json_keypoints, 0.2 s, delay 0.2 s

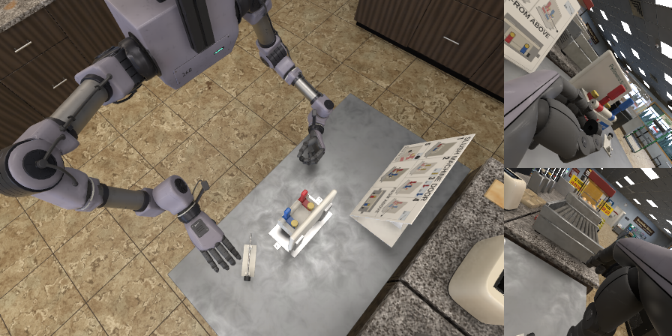R 500 -299 1164, 34 0 -94, 94 0 34, 96, tips 15 -12 123, 26 105 124, 5 106 125, -16 106 122, -40 102 103. L 401 151 973, 0 -100 0, -100 0 0, 17, tips 15 -29 124, 22 -62 125, 5 -60 125, -12 -43 56, -28 -40 50. Base. Camera 703 -285 2010, -36 22 -91, 65 75 -7
{"right": {"points": [459.0, -298.8, 1277.2, 445.1, -299.0, 1144.6, 554.3, -299.3, 1183.9], "thumb": [15.1, -12.1, 123.0], "index": [25.9, 105.5, 124.4], "middle": [5.0, 106.4, 125.3], "ring": [-16.1, 106.2, 121.7], "little": [-39.7, 102.1, 103.2]}, "left": {"points": [400.6, 271.4, 973.0, 382.4, 151.3, 972.7, 418.9, 151.4, 972.8], "thumb": [15.3, -29.4, 124.2], "index": [21.8, -62.2, 125.2], "middle": [5.0, -59.6, 125.1], "ring": [-11.8, -42.7, 55.6], "little": [-27.7, -39.9, 50.4]}, "base": [0.0, 0.0, 0.000]}

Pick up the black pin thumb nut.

{"right": {"points": [458.4, -299.8, 1277.3, 444.5, -300.1, 1144.7, 553.7, -300.3, 1184.0], "thumb": [15.0, -12.0, 123.1], "index": [25.9, 105.4, 124.4], "middle": [5.0, 106.3, 125.3], "ring": [-16.1, 106.2, 121.8], "little": [-39.7, 102.0, 103.2]}, "left": {"points": [399.9, 270.0, 972.6, 389.1, 150.0, 972.4, 410.9, 150.0, 972.5], "thumb": [16.3, -42.7, 120.4], "index": [21.4, -56.2, 123.3], "middle": [5.0, -52.0, 121.5], "ring": [-11.7, -42.7, 55.5], "little": [-27.4, -39.5, 50.6]}, "base": [12.2, 74.7, 0.057]}
